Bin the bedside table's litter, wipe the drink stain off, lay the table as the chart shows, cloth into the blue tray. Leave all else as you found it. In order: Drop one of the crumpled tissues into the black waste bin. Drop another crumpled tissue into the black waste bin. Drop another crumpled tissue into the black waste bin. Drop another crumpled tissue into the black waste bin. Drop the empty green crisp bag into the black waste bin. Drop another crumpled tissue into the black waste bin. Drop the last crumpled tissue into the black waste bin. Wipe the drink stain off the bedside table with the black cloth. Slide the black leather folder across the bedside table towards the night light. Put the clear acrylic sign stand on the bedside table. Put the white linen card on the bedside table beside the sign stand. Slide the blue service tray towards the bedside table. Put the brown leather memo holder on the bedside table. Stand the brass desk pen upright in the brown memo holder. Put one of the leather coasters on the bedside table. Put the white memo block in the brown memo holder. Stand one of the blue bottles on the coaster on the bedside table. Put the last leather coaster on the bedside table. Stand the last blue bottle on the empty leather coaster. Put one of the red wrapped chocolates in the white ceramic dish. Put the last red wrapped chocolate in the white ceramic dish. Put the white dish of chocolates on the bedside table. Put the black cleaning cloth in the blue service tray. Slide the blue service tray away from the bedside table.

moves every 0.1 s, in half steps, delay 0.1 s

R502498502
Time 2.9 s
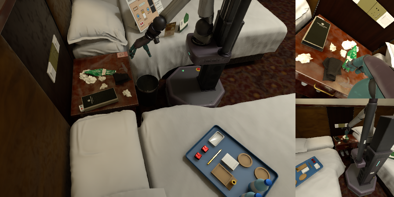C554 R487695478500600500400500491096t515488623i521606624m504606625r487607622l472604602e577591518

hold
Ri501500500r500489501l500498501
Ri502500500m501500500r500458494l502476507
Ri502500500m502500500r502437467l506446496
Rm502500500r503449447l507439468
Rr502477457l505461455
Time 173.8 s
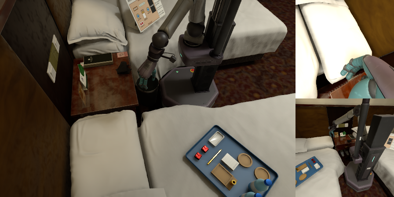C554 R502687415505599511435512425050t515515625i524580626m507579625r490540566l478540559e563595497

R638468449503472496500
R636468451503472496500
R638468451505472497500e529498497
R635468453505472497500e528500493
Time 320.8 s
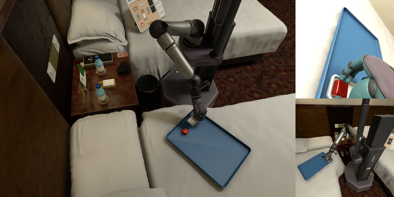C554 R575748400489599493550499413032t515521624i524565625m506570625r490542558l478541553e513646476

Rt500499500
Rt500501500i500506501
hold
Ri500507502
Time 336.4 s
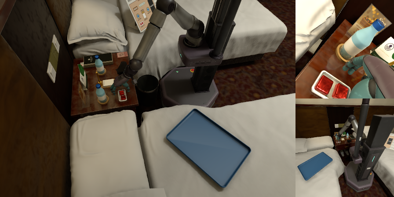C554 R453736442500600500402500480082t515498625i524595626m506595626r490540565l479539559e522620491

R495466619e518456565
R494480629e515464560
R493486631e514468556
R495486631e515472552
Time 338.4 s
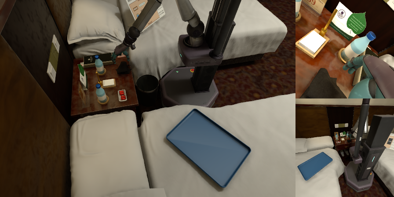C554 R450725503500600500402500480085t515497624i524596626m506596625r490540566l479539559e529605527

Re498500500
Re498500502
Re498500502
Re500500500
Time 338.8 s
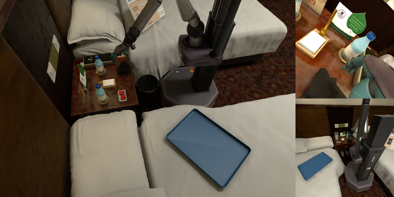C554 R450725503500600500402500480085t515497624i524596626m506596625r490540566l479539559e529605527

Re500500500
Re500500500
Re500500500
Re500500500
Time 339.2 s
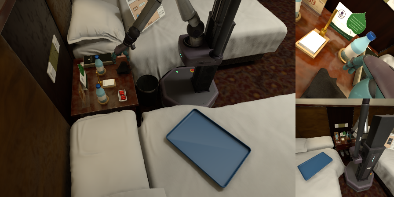C554 R450725503500600500402500480085t515497624i524596626m506596625r490540566l479539559e529605527

Re500500500
Re500500502
Re500500502
Re500500502
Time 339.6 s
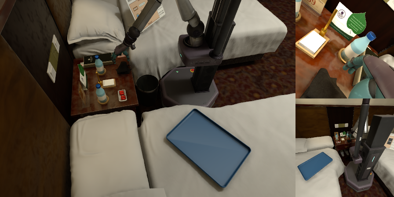C554 R450725503500600500402500480085t515497624i524596626m506596625r490540566l479539559e529605527

Re500500500
Re500500500
R502502500
R502514500
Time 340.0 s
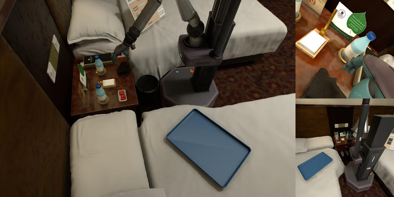C554 R450725503500600500402500480085t515497624i524596626m506596625r490540566l479539559e529605527

R504530501
R502540500
R502552500t500505500i500496500m500495500
R500564502
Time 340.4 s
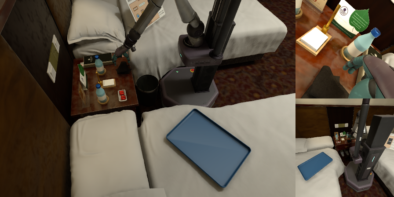C554 R450730502501600500402501480084t515497624i524596626m506596625r490540566l479539559e528606517

R501572504t500503500i500499500m500499500
R499568504t500513501i500494501m500494500r500500498l500500499
R502550502t500501500i500499500m500499500r500500501l500500501
R502528502500500502500t500498500r500500501
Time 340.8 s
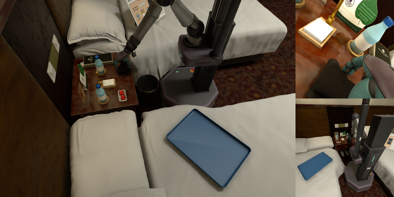C554 R450742503500600500402500480069t515507625i524591626m506590625r490540565l478539559e522614502

Rm500502500r500500501
R502502502
Rt500503500i500496500m500495500
hold
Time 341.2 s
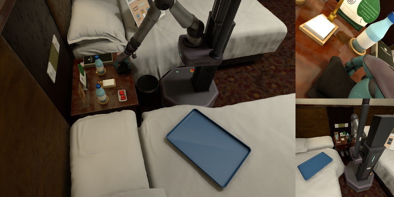C554 R450744503500600500402500480074t515502625i524592626m506591625r490540566l478539560e520617499

Ri500496500m500495500
Rt500503500i500496500m500495500
Ri500496500m500495500
Rt500503500i500496500m500495500
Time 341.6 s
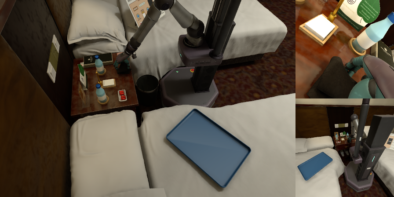C554 R450744503500600500402500480065t515506625i524586626m506584625r490540566l478539560e520617499

Rt500503500i500496500m500495500
Rt500503500i500496500m500495500
Rt500503500i500495500m500495500
Rt500503500i500495500m500495500
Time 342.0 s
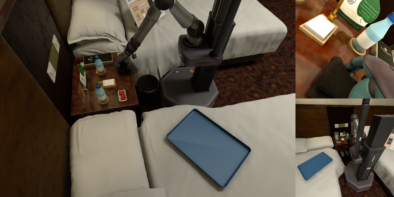C554 R450744503500600500402500480056t515509625i524582626m506578625r490540566l478539560e520617499

Rt500504500i500495500m500495500
Rt500504500i500495500m500495500
Rt500504500i500495500m500495500
Rt500505500i500494500m500495500
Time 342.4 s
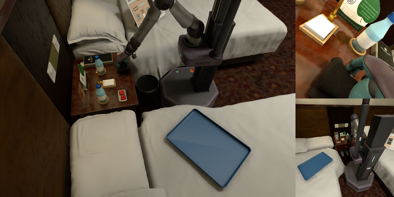C554 R450744503500600500402500480048t515512625i524576626m506573625r490540566l478539560e520617499

Rt500505500i500494500m500495500
Rt500505500i500494500m500495500
Rt500506500i500494500m500495500
Rt500506500i500494500m500495500
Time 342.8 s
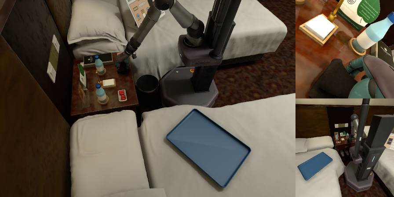C554 R450744503500600500402500480034t515518625i524568626m506566625r490540566l478539560e520617499

Rt500506500i500494500m500495500
Rt500506500i500494500m500495500
Rt500507500i500494500m500495500
Rt500507500i500493500m500495500
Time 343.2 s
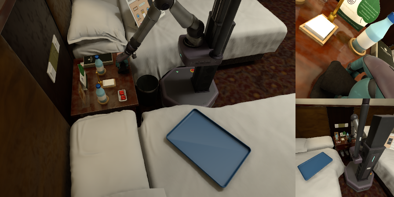C554 R450744503500600500402500480021t515525625i524561626m506560625r490540566l478539560e520617499

Rt500507500i500493500m500495500
Rt500508499i500493499m500495500
Rt500509499i500492499m500494500
Rt500504499i499492499m500494500
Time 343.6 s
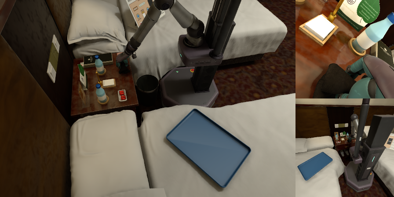C554 R450744503500600500402500480012t515529625i524555626m506556626r490540566l478539560e520617499

Rm500493499
Rt501514497i498493498m500495497l500500499
Rt503528492i497489496m499490494r500500497l501500498
Rt505540484i495484492m498485490l501500497
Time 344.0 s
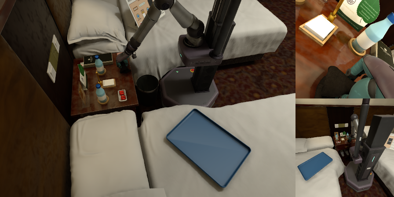C554 R450744503500600500402500480009t514527626i524551626m507552626r490540566l478539560e520617499

Rt505541482i494482491m498483490r500500497
Rr500500497l501500497
Rr500500497
Rr500500497l500500498
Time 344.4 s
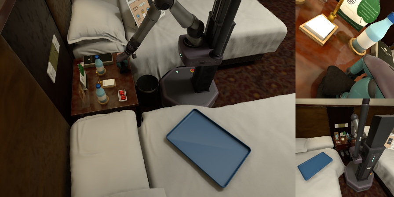C554 R450744503500600500402500480006t514531625i525552626m507552626r490540562l479539556e520617499

Rr500500497l500500498
Rt505539483l500500498
R500496500r500501497l500501498
R500472500l500501498
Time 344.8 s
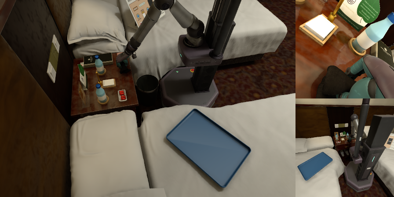C554 R450744503500600500402500480006t514531625i525552626m507553626r490540559l479540553e520617499

R502442498500498500500
R509416483500496500500m498482490r500501499l500501499
R519402467500492500500l500501499e557430594
R531418433500484500500r499501499e555442574
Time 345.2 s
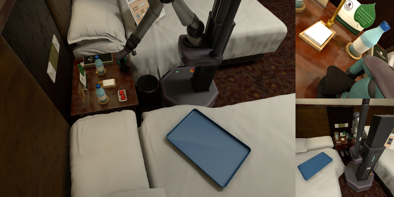C554 R451735501500600500402500479006t514531625i525552626m506553626r490541557l478541552e524611505

R543444404502478500500r499501499e544462537
R556474378502472498500r499502499e532482492
R560492367500472498500
R564500366501470496500
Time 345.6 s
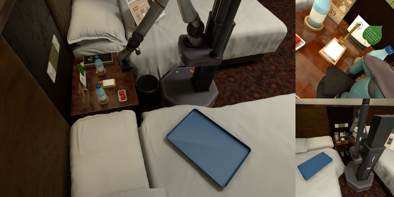C554 R458726486500600501406501467006t514531625i525552626m506553626r490543556l478542551e533604513

R566504366501470496500
R570504371500470498500
R575504372500470498500
R583504375500470498500
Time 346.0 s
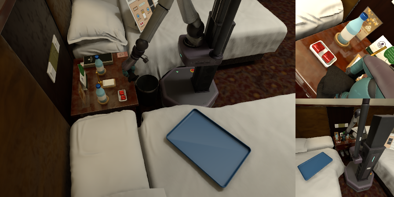C554 R468727463502600502413502452006t515531625i525552626m506552626r489543556l478542551e535603507

R588502380500470498500
R593502387500470498500
R599502389500468498500
R604504396500468498500
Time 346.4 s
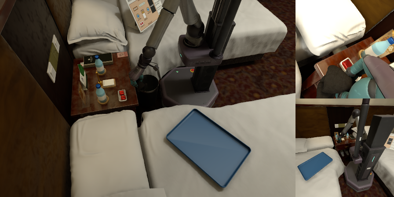C554 R483727443502600503422504437006t516531625i525552626m506552626r489543556l478542551e539604499

R609504401500468498500
R614502406500470498500
R617502408500470498500e521506467
R619502411500472498500
